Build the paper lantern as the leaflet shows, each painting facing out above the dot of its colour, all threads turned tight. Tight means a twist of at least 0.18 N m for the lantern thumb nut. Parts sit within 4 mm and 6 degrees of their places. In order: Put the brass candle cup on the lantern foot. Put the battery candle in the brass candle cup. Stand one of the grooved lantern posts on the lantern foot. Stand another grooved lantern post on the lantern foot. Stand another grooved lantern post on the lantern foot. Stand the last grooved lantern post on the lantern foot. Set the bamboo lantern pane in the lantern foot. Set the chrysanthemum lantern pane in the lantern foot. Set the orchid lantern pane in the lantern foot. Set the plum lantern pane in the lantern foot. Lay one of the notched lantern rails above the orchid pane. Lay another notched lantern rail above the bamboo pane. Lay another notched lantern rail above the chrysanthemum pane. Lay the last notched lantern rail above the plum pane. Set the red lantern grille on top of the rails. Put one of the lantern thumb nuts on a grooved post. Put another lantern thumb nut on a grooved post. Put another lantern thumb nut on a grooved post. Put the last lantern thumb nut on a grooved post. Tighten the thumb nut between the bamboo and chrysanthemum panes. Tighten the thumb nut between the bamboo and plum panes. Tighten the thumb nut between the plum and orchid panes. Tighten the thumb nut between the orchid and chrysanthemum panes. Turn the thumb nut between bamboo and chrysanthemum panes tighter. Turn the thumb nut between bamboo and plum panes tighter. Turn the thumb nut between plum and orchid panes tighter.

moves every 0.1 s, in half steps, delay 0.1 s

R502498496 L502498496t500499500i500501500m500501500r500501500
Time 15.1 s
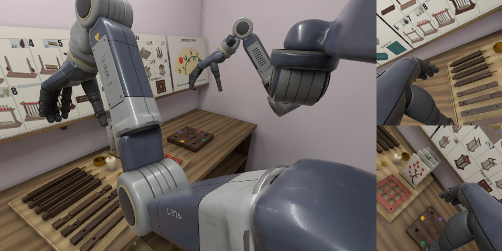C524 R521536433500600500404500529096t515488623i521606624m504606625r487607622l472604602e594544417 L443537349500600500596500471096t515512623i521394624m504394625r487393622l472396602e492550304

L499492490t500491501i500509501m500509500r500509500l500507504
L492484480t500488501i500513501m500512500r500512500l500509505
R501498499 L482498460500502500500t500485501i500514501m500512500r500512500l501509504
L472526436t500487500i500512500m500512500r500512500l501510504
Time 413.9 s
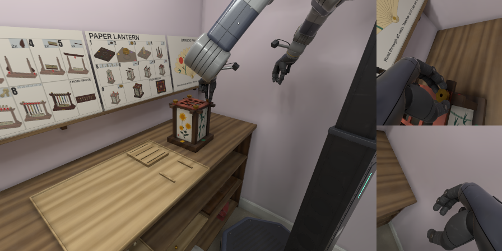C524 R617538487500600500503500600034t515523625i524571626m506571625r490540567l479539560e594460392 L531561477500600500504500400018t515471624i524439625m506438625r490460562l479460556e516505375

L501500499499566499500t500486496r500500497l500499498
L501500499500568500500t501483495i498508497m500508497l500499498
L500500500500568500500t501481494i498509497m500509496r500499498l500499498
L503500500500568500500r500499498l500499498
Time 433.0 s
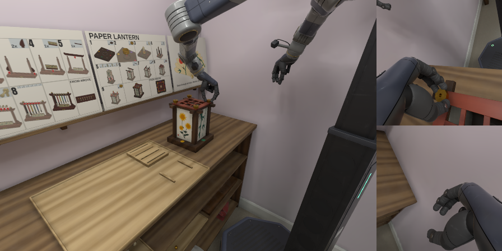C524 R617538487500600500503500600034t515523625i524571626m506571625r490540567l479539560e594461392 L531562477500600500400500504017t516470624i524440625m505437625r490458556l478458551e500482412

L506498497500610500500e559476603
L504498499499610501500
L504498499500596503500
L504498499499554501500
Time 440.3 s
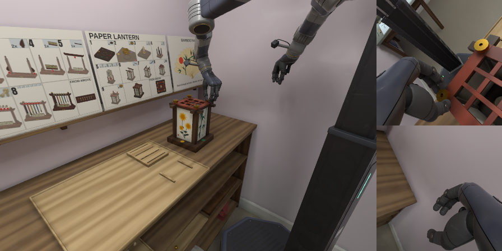C524 R617538487500600500503500600034t515523625i524571626m506571625r490540567l479539560e594460392 L531561477500600500445500583019t518472625i524438625m506438626r490457556l478459551e514476436

Lt499503500i500496500m500496500
Lt499506500i500492500m500492500r500501502l500500502
Lt498507500i500492500m500493500r500502503
Lt498504500r500503504l501502505
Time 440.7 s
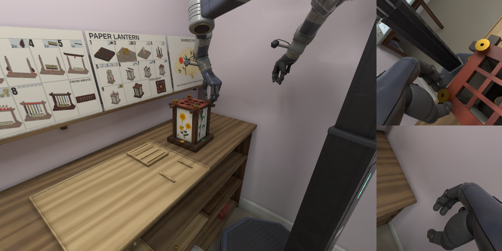C524 R617538487500600500503500600034t515523625i524571626m506571625r490540567l479539560e594460392 L531561477500600500445500583030t517477625i524432625m507431626r490458557l478459552e514476436

Lt498500500r500501506l500501503
Ll501501505
Lr500500504
Ll501501503
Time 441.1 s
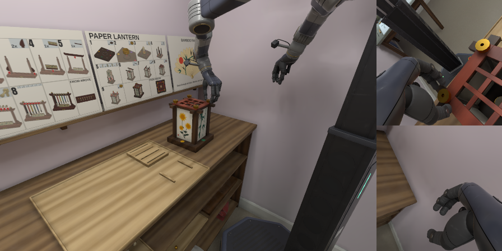C524 R617538487500600500503500600034t515523625i524571626m506571625r490540567l479539560e594460392 L531561477500600500445500583035t515478625i524428625m506429626r490459564l478460558e514476436

Lr500500502
Lr500500501
hold
L503490497
L503470497
L500462500500492500500
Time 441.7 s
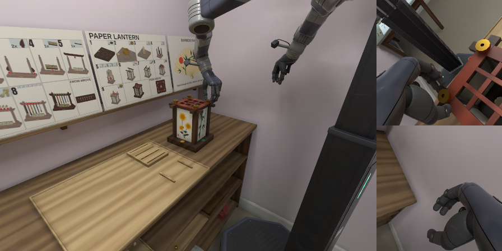C524 R617538487500600500503500600034t515523625i524571626m506571625r490540567l479539560e594460392 L531561477500600500445500583035t515478625i524428625m506429626r490460566l479461560e514476435

L497472503500476500500e482486489
L493486504500452500500e476496476
L488494508500428500500e468508459
L485500511500412500500e463518442
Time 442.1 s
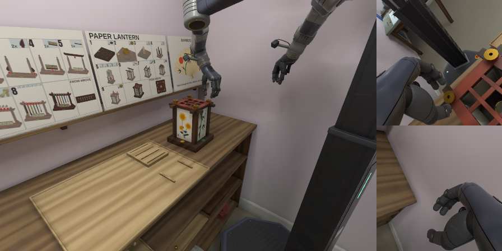C524 R617538487500600500503500600034t515523625i524571626m506571625r490540567l479539560e594460392 L530555478500600500430500571035t515478625i524428625m506429626r490460566l479461560e509473432

L483500511500406500500e461518430
L484500509500406500500e462518420
L485498511500406500500e467518416
L487500509500406500500e473516414
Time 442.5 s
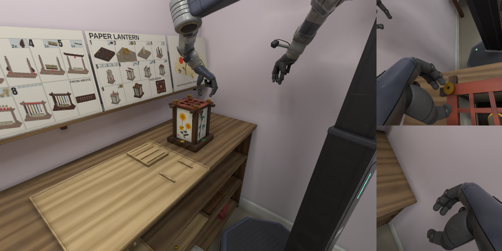C524 R617538487500600500503500600034t515523625i524571626m506571625r490540567l479539560e594460392 L526555481500600499401500510035t515478625i524428625m506429626r490460566l479461560e500477417

L487500509501406501500e478514417
L485500511501408501500e482506424
L487500512500410500500e484496438
L488500511500414500500e485482457
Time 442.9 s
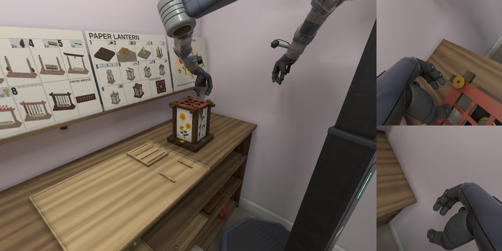C524 R617538487500600500503500600034t515523625i524571626m506571625r490540567l479539560e594461392 L522556483500600499418499443035t515478625i524428625m506429626r490460566l479461560e495479399

L491500508501426501500
L493498507501436501500e492488483
L493500507500440500500e510526475
L494500508500440500500e524552473
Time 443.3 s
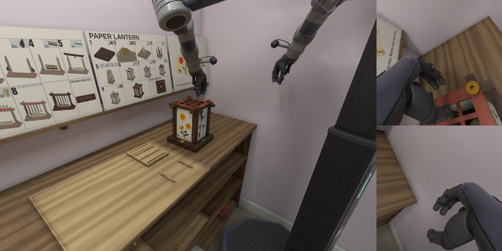C524 R617538487500600500503500600034t515523625i524571626m506571625r490540567l479539560e594461392 L519556485500600499462499407035t515478625i524428625m506429626r490460566l479461560e492475392

L493498507500438500500
L491498508501434501500
L487500509500422503500
L484500512499412501500e564580517
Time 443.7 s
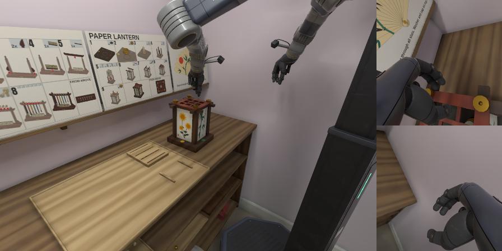C524 R617538487500600500503500600034t515523625i524571626m506571625r490540567l479539560e594460392 L517556487501600500508500400035t515478625i524428625m506429626r490460566l479461560e499488387

L484500512499406501500e562562541
L484502512499404501500e554544559
L484502512498404504500e545526576
L485502511497404503500e537510588
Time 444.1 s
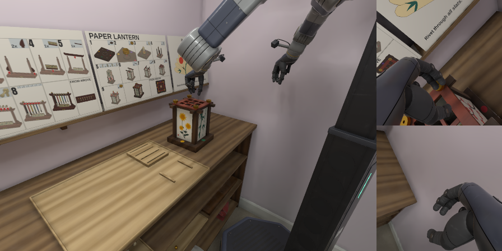C524 R617538487500600500503500600034t515523625i524571626m506571625r490540567l479539560e594460392 L513556490501600500569499428035t515478625i524428625m506429626r490460566l479461560e512502394

L487502509499406501500e533494595
L487502509499406501500e532482598
L485500511499406501500e537472602
L488500511499410501500e538466598
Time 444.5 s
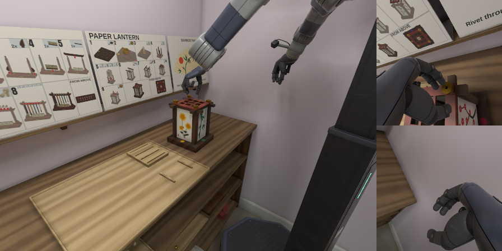C524 R617538487500600500503500600034t515523625i524571626m506571625r490540567l479539560e594460392 L509556493501600500600499492035t515478625i524428625m506429626r490460566l479461560e519502413

L491498508499426501500
L494496505499446501500
L497498503500472500500
hold
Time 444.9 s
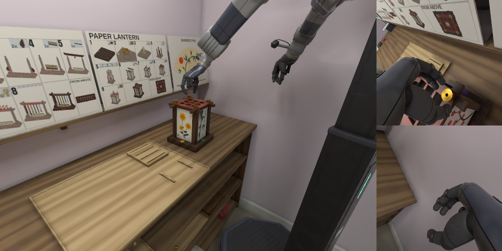C524 R617538487500600500503500600034t515523625i524571626m506571625r490540567l479539560e594460392 L507556495500600499589500546035t515478625i524428625m506429626r490460566l479461560e527495430

hold
L500496497501500501500
hold
hold
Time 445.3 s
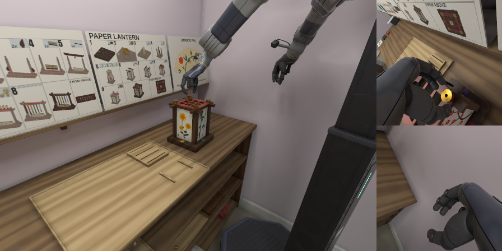C524 R617538487500600500503500600034t515523625i524571626m506571625r490540567l479539560e594460392 L507556495500600500587500549035t515478625i524428625m506429626r490460566l479461560e527495431

hold
L503502497
L503510497
L503520497
L503520497
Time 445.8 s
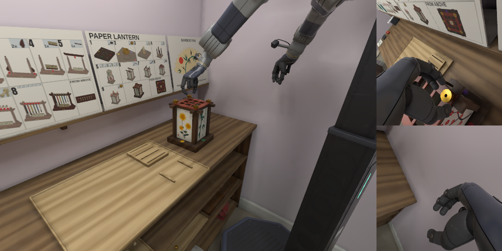C524 R617538487500600500503500600034t515523625i524571626m506571625r490540567l479539560e594460392 L507557495500600500587500549035t515478625i524428625m506429626r490460566l479461560e527495431

L504514499
L503506500
hold
hold
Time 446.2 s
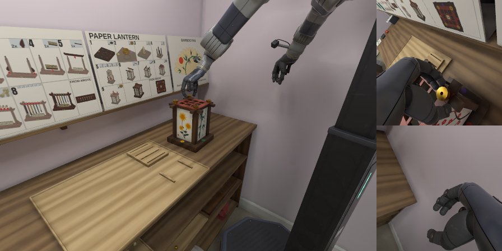C524 R617538487500600500503500600034t515523625i524571626m506571625r490540567l479539560e594460392 L507561495500600500587500549035t515478625i524428625m506429626r490460566l479461560e529495431

hold
hold
hold
L500498497
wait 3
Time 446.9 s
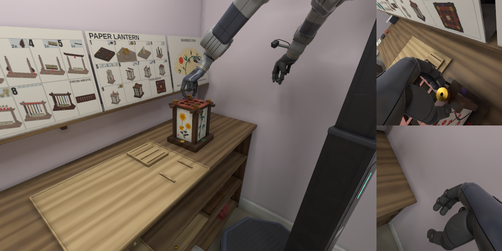C524 R617538487500600500503500600034t515523625i524571626m506571625r490540567l479539560e594460392 L506561495500600500587500549035t515478625i524428625m506429626r490460566l479461560e529495431

Lt500494500i499505500m500506500
hold
Lt500494500i500505500m500506500
Lt500495500i500505500m500506500
Lt500495500i500505500m500506500
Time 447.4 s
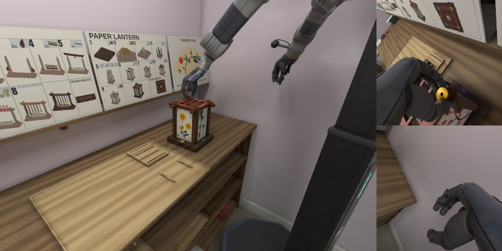C524 R617538487500600500503500600034t515523625i524571626m506571625r490540567l479539560e594460392 L506561495500600500587500549021t515471625i524435625m506435626r490460566l479461560e529495431

Lt500500499i500505500m500501499
Lt500495498i500502499m500503498
Lt501487496i499504498m500507497r500500498l500499498
Lt501483495i499506498m499509497r500500497l501500497
Lt501484496m499508497r500500497l501500497
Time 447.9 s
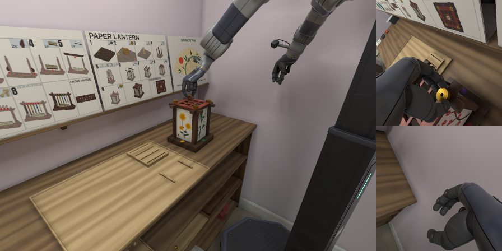C524 R617538487500600500503500600034t515523625i524571626m506571625r490540567l479539560e594460392 L506561495500600500587500549019t515471624i524437625m507437625r490460565l479461559e529495431

L501498499500508500500r500500497l501500497
L501498499500524500500r500500497
L501500499500550500500r500500497l500500498
L501500499500578500500t500486496r500500497l500500498e461528427
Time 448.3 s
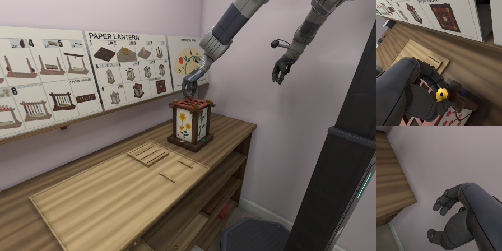C524 R617538487500600500503500600034t515523625i524571626m506571625r490540567l479539560e594460392 L506561495500600500591500542018t516470624i524437625m506437626r490460561l479461555e527497429

L501500499500596500500t500485496i499507498m500509497l500500498
L503500497500602500500t500483494i499508497m500510496r500499497l500499498
L503500497500604500500t500485496i499507498m500508497e462514405
L503500500501604499500t500483495m500509497l500499499
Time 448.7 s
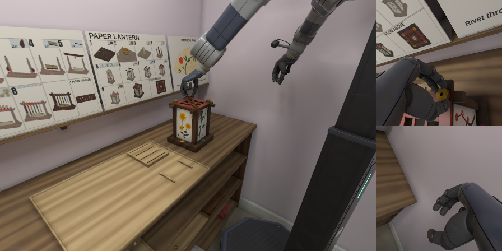C524 R617538487500600500503500600034t515523625i524571626m506571625r490540567l479539560e594460392 L506561495500600499594500467017t516470624i524437625m506437626r490459558l479460552e517503406

L503500500501604499500t500481494i498508498m500510496r500499499l500499499e457484426
L503500500500604500500t500480493i498509497m500511495
L504500499500596500500t501483495i499507498m500510496r499499499l500499499
L504500499501580499500t501481494i499508498r499498499e444442489
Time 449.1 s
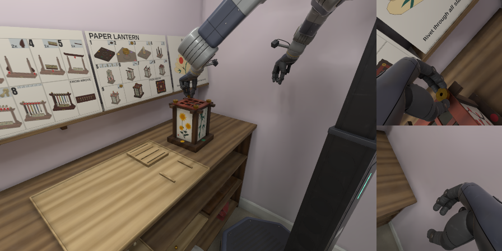C524 R617538486500600500503500600034t515523625i524571626m506571625r490540567l479539560e594460392 L506561495500600499552499414017t515470624i524438625m507437626r490458556l478459551e509500395

L503500500500570497500t501480493i499508497m499511496
L501500499499564499500t501485495i499505498m499508497
L501500499500560500500t501484495i499506498m499509497
L503498500500560500500t501482494i498507498m500510496
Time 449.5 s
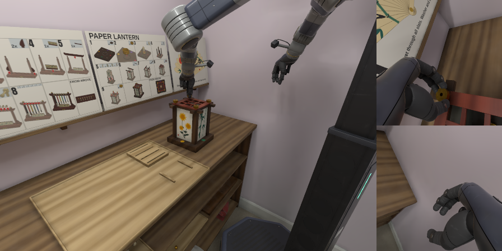C524 R617538487500600500503500600034t515523625i524571626m506571625r490540567l479539560e594461392 L506561495500600499498499400017t515470624i524438625m506437626r490457556l478458551e499487395

L503498500500560500500t501480494i498509498m500511496
L503500500500568497500t500482495i499508498m500510497
L504500499500576497500t499486496i499506498m500508497
L506498500501568499500t500483494i499507497m499509496
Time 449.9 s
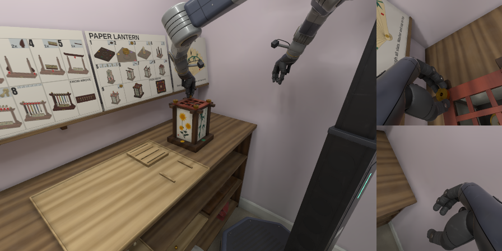C524 R617538487500600500503500600034t515523625i524571626m506571625r490540567l479539560e594460392 L506561495500600499454499411017t516470624i524438625m506437626r490457556l478458551e499486401

L506498500500538500500t500480493i499508497m499510495
Lt500481494m500509496
Lt500480494
Lt500481494i498507498
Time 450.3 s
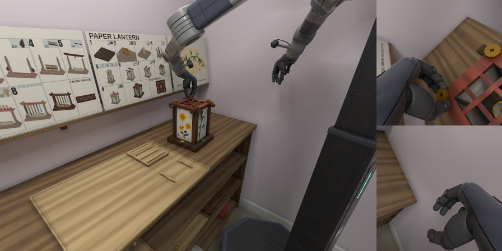C524 R617538487500600500503500600034t515523625i524571626m506571625r490540567l479539560e594460392 L506561495500600499428500430017t516470624i524438625m506438625r490457556l478458551e502486408

Lt500485496i499505499m499507498
hold
L506498500
Lm500508497
Lt500484495
L506498500t501482494i498506498m500509496
Lt501480493i498507497m500510496
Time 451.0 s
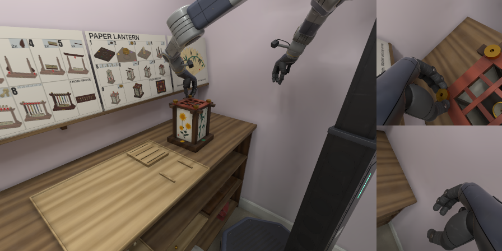C524 R617538487500600500503500600034t515523625i524571626m506571625r490540567l479539560e594460392 L506561495500600499429500430017t515470624i523438625m506438626r490457556l478458551e502486408

Lt501482494m500509496
Lt500492498i500503499m500504499
L506498500500498500500t500501500i501499500m500499500
L504498499500490500500t500502500i501498500m500498500
L504498499501478501500t500502500i500496501m500496500e491500478
L501500499501460501500t500503500i500495501m500496500
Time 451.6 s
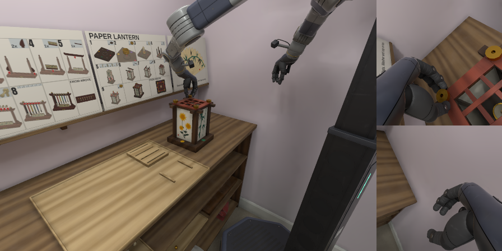C524 R617538487500600500503500600034t515523625i524571626m506571625r490540567l479539560e594461392 L507561495500600499431500428021t515473625i524437625m507436626r490457556l478458551e501486407

L501500499500442500500t500506500i500493501m500493500r500502504l500501503
L501498499500432500500t500504500i500495500
L503498497500432500500r500502507l501502506e494502464
L504498499500436500500r500500504l501501503e513526469
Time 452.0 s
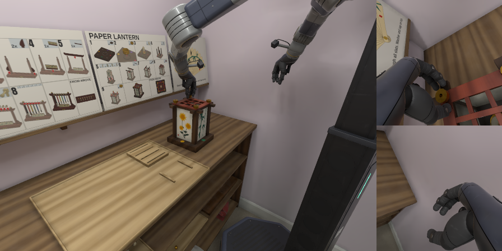C524 R617538487500600500503500600034t515523625i524571626m506571625r490540567l479539560e594460392 L507561495500600499464499407033t515478625i524430626m507430626r490459559l478459553e499486398

L506498500500436500500i500499500r500500504l500500503e525540477
L504498502500432500500l500500502
L501498501500428503500r500500502
L500498500500424503500t500499500r500500502l501500501
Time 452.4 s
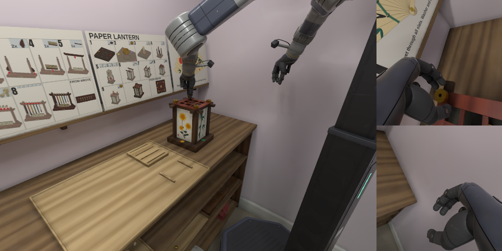C524 R617538487500600500503500600034t515523625i524571626m506571625r490540567l479539560e594460392 L507561495501600499512499401035t515478625i524429626m507429626r490459564l478460557e503493393

L501498499499412501500l501500501
L501500499499402501500r500501501e553538546
L501500499499398501500
L501500499499398501500l500501501e536502584
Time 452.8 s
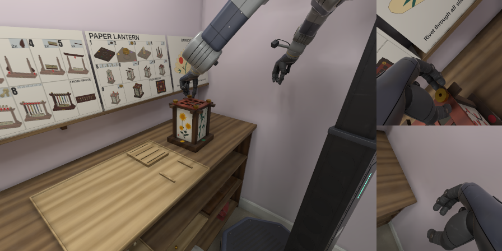C524 R617538486500600500503500600034t515523625i524571626m506571625r490540567l479539560e594460392 L507561495501600500570499428034t515478625i524429626m507428626r490459566l479460559e515504398

L501502499497398503500
L501500499497398503500
L503500497499398501500
L504498496499404501500e537458596
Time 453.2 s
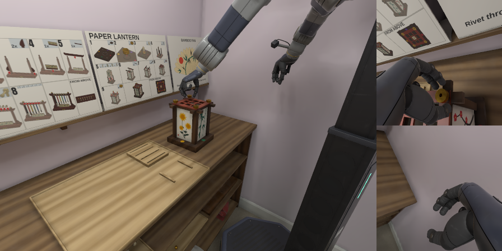C524 R617538487500600500503500600034t515523625i524571626m506571625r490540567l479539560e594460392 L506561495500600500600500497034t515478625i524429626m507428626r490460566l478461560e523503416

L507498496497440500500
hold
hold
hold
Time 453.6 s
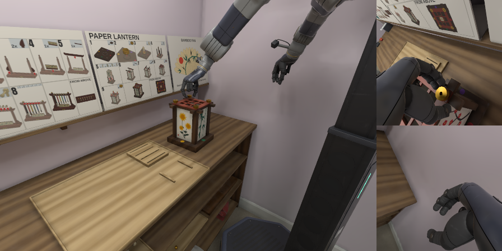C524 R617538487500600500503500600034t515523625i524571626m506571625r490540567l479539560e594460392 L507561495500600500591500541034t515478625i524429626m507428626r490460566l478461560e528497429

hold
L501498499
L499498499
hold
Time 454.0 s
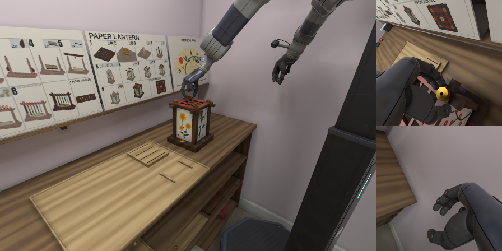C524 R617538487500600500503500600034t515523625i524571626m506571625r490540567l479539560e594460392 L507561495500600500591500541034t515478625i524429626m507428626r490460566l478461560e528497429

hold
hold
Lt500494500i500506500m500506500
hold
Lt500494500i500506500m500506500
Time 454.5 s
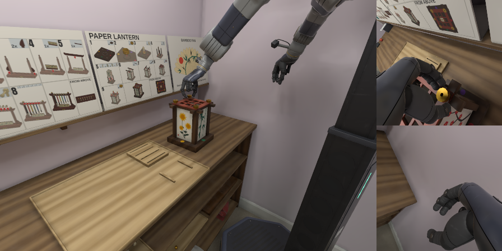C524 R617538487500600500503500600034t515523625i524571626m506571625r490540567l479539560e594460392 L506561495500600499591500541028t515475625i524432626m507432626r490460566l478461560e528497429

Lt500495500i500506500m500506500
Lt500495500i500506500m500506500
Lt500500499i500501499m500504499
Lt501491497i499504498m499504498r500500499l501500499
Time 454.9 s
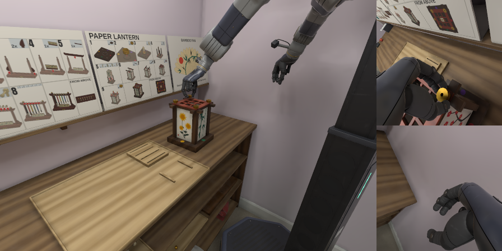C524 R617538487500600500503500600034t515523625i524571626m506571625r490540567l479539560e594460392 L506561495500600499591500541020t515472625i525437626m507437626r490460566l478461560e528497429

Lt502483494i498508497m499506496r500500497l501500497
Lt502481494i498509497m499507496
Lm500507497r500500497l501500497
L503498500500508500500i498510497r500500497l501499497
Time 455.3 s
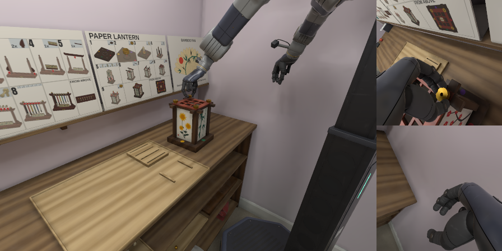C524 R617538487500600500503500600034t515523625i524571626m506571625r490540567l479539560e594460392 L506561495500600499591500541017t515469624i524437625m506438625r490460563l479461557e528497429

L504498499500524500500
L503498500501550501500t501482495m500508497r500500497l500500498
L503498500501578499500i499511497r500499497l500500498
L503498500501596499500l500500498e462528408
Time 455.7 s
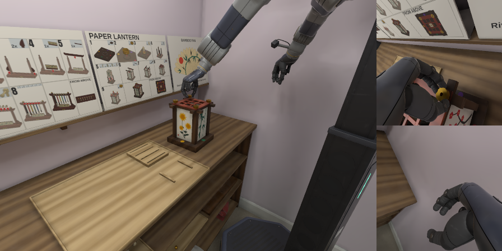C524 R617538487500600500503500600034t515523625i524571626m506571625r490540567l479539560e594460392 L506561495500600499600500506017t515469624i524436625m506438625r490460559l479461553e524502419

L503498500500602500500t502481494r500499498l500499498
L504498499500604500500m500509496r500499498e466512409
L504498499500604500500l500499499
L504498502501600499500e460484433
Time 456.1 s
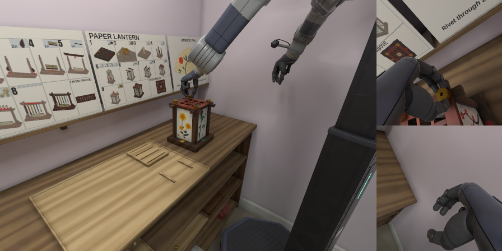C524 R617538487500600500503500600034t515523625i524571626m506571625r490540567l479539560e594461392 L506561495500600499581499441017t515469624i525437625m506438625r490459557l479460552e518505403

L504498502501596499500r500499499l500499499
L506498500501590499500e442450475
L506498500500578500500
L504498499500568500500
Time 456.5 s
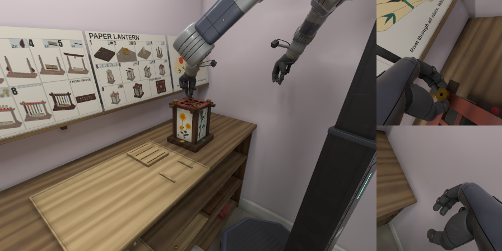C524 R617538486500600500503500600034t515523625i524571626m506571625r490540567l479539560e594461392 L506561495500600499518499402017t514469624i525437625m507438625r490458556l478459551e505495393

L504498499501564499500
L503498500501564499500
L503498500500564500500
L503498500500566500500
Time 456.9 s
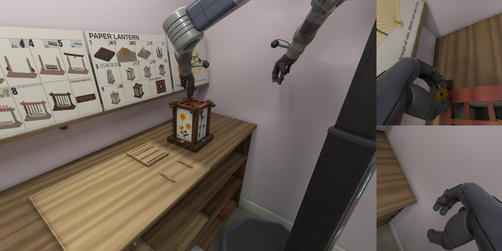C524 R617538487500600500503500600034t515523625i524571626m506571625r490540567l479539560e594461392 L506561495499600499476499403017t515469624i525437625m507438625r490458556l478459551e500489395

L504498499499576499500
L504498499499584499500
L506498500501566499500
L506496500503532500500
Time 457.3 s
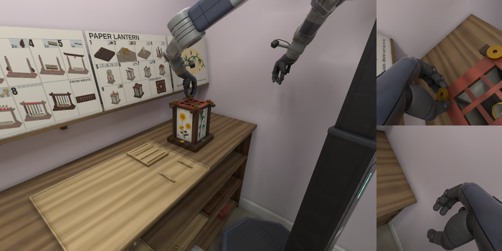C524 R617538487500600500503500600034t515523625i524571626m506571625r490540567l479539560e594460392 L506561495500600499428499431017t515469624i525437625m507438625r490458556l478459551e502487407

hold
L504498499500500500500
hold
Lm499507498r499499500
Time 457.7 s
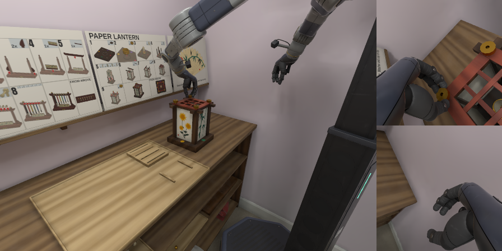C524 R617538486500600500503500600034t515523625i524571626m506571625r490540567l479539560e594460392 L506561495500600499423500436017t515469624i525437625m506438625r490458556l478459551e503487411

Lt501491498i499505499m500504499r500499500
L504498499500498500500t500501500i500499500m501500500r500501500
L504498499500490500500t500502500i500498500m500498500r500501500
L504498499500482500500t500502500i500497500m500497500e492502480
L501498499501462501500t500503500i500496500m500496500
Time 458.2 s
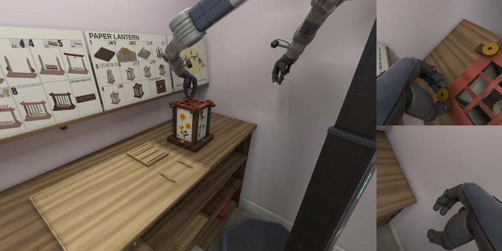C524 R617538487500600500503500600034t515523625i524571626m506571625r490540567l479539560e594460392 L507561495500600499426500432021t515473625i525435626m507437625r490458556l478459551e503487410

L501498499500438503500t500506500i500493500m500493500r500500502l500501502
L503498497499424501500i499495500r500501504l501502505e487504444
L504498499500426500500t500503500m500496500l500501504e494504454
L506498500501432499500r500501506e514528462
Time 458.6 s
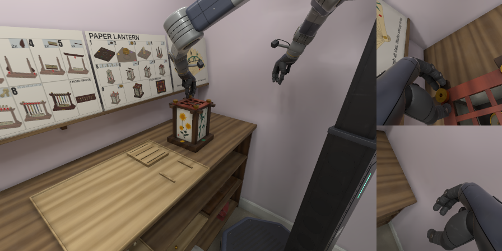C524 R617538487500600500503500600034t515523625i524571626m506571625r490540567l479539560e594460392 L506561495499600499464499407033t515478625i524429626m507430625r490459559l479460554e500488399

L506500500501432499500l500500502e532546470
L503498500500430500500r500500504
L503498500500426503500r500500502
L501498499500422503500r500500502l500500502
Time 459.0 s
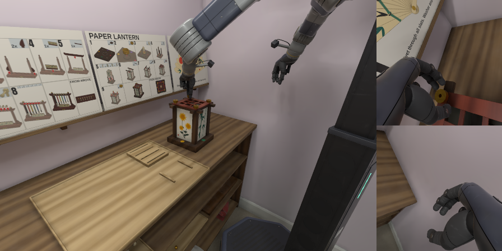C524 R617538487500600500503500600034t515523625i524571626m506571625r490540567l479539560e594460392 L507561495501600500515499401034t515478625i524429626m507429625r490460565l478460556e505496392

L500498500499412501500
L500500500499400501500e555536548
L501502499499394501500l501500501
L501502499499394501500e533500584
